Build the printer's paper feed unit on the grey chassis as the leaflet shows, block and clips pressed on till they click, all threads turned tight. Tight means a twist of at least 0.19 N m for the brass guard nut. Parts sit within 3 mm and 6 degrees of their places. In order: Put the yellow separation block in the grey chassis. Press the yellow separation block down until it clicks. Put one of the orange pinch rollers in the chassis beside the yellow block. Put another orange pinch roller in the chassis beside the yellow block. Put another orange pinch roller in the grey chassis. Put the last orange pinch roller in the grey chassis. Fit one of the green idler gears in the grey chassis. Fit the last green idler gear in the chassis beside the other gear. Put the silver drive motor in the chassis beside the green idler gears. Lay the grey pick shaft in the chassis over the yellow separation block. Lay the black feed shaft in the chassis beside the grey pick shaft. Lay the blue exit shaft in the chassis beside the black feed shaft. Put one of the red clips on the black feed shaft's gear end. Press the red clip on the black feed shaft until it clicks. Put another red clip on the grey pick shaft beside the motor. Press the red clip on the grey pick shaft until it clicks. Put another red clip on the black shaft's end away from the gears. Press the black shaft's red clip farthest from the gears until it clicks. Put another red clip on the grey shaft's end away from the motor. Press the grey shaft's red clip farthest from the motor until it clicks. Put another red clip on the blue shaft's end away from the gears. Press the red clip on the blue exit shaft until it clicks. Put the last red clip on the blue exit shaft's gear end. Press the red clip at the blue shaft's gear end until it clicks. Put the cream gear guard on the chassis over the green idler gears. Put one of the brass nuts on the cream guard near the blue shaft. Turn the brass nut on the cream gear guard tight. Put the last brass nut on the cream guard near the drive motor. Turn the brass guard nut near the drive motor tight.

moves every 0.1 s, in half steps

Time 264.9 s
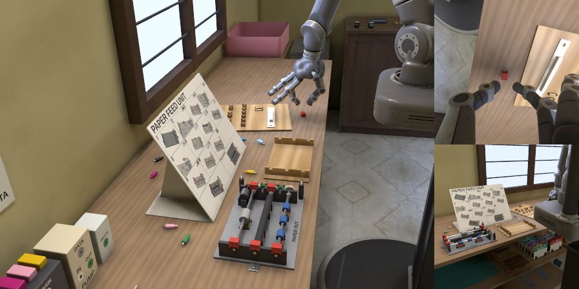C527 R575651628491599512400491498025t500475676i530618663m500523678r470625657e611495585

hold
hold
R502510498500500500500
R500524498
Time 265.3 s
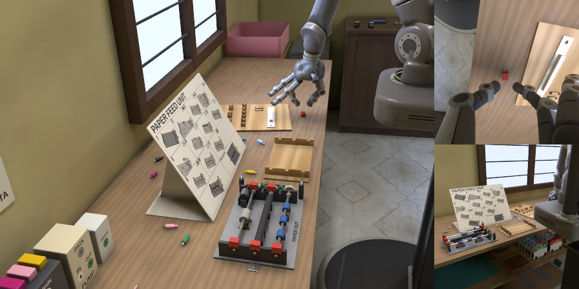C527 R576653628491599514400491499025t500475676i530619662m500523678r470625657e609496585

R500534498500502500500
R502538500
R502532500
R500522500
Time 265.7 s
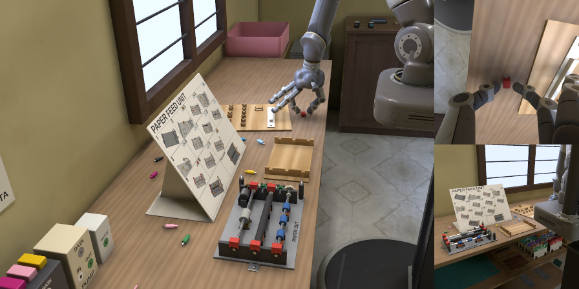C527 R576660628492599513400492500025t500475676i530619662m500523678r470625657e605501589

R500510500
hold
hold
Rt500503500m500496500
Rt500504500m500495500
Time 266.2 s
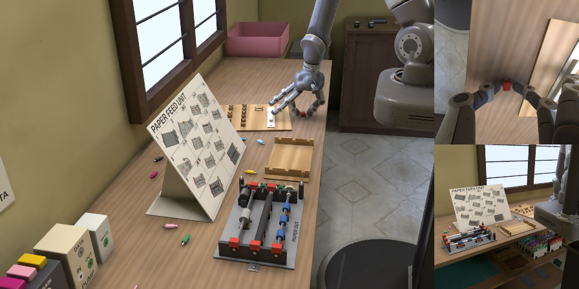C527 R576662628492599514400491500024t500475676i530619662m500522678r470625657e604501590

Rm500495500
Rt500504500m500495500
Rt500504500m500495500
Rt500504500m500495500
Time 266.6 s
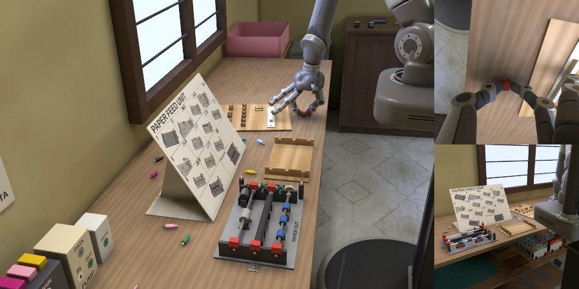C527 R576662628492599514400491500014t500480676i530619662m500517678r470625657e604501590

Rt500501500m500498499
Rt500504499i500504497m500492497r500498502
Rt500507497i500499500m500487494r500494505
Rt500509496i500495504m500486494r500492507
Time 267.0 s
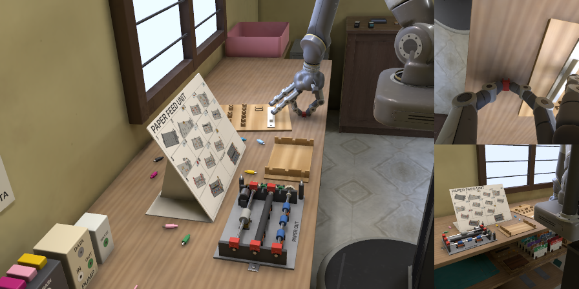C527 R576662628492599514400491500011t500480676i530619662m500515678r470621660e604501590

Rt500510496i500492506m500485494r500492506
R500492500i500492506r500492506
R500482500i500492506r500492506
R500466498i500492505r500492505
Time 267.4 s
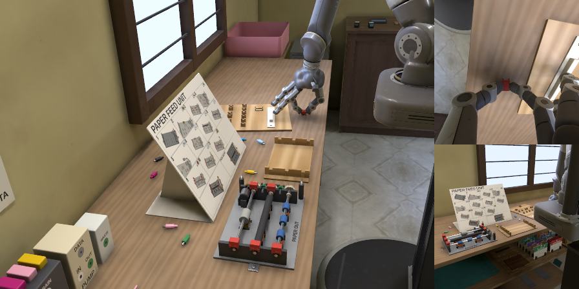C527 R576659628492599514400491500011t500481675i530610669m500515678r470612667e605500589

R500456498i500493504r500492505
R500470500i500497502r500493504
Ri500495502r500492504
R500500500500500500500
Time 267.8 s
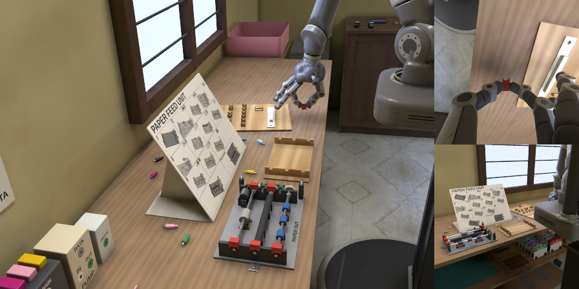C527 R576654628492599514400491500011t500481675i530603673m500515678r470603673e609496585

Ri500496502m500486495r500493503
R499498494500502500500i500495502r500493503
R492486474500510500500i500494503
R485472447500520500500
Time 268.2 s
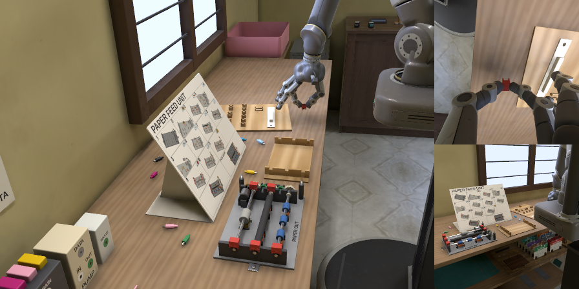C527 R575652624492599514401491506011t500481675i530597675m500515678r470595676e608495582

R478464419500528500500e488468421
R477462404500534500500e496468418
R477472404500536498500e499476427
R476486406498536498500e494486442
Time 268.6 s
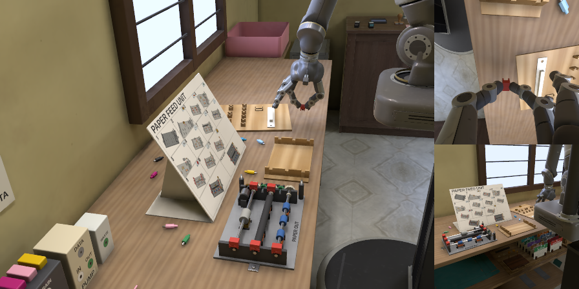C527 R570645603496599516405491531011t500481675i530595676m500515678r470595676e606488565

R474494406498536500500e494490454
R475496404498536500500e490492455
R475496402500536500500e486496453
R472498393500540500500e485498450
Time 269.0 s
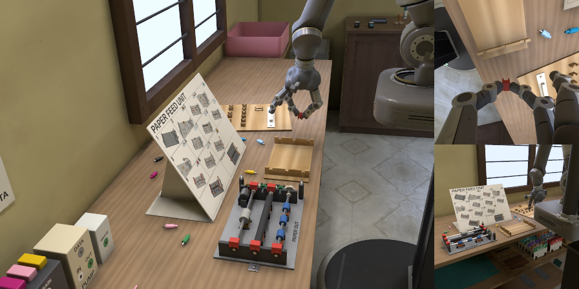C527 R565643584500599517416491553011t500481675i530595676m500515678r470595676e604487553

R470498385498542500500e485500450
R470496383498544500500e482502452
R470498383498544502500e482504454
R468502383498544502500
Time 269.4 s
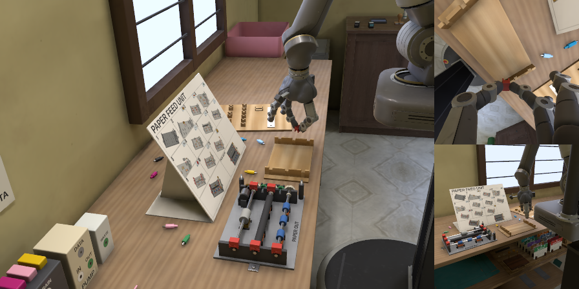C527 R557643555506599516441491580011t500481675i530595676m500515678r470595676e600487542

R470504383498544500500
R468504383498544500500
R470504383498542502500
R470504385498542502500
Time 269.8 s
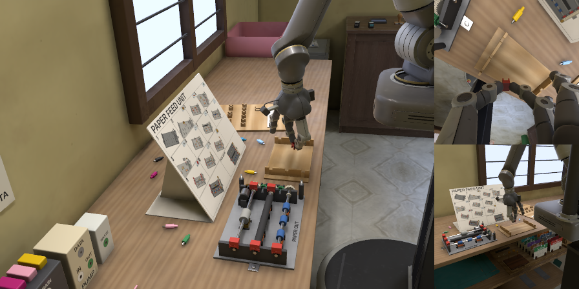C527 R551644529511599513471491595011t500481675i530595676m500515678r470595676e594490531

R470504385496544501500
R470504385496544499500
R470502385498544500500
R470500385498546502500
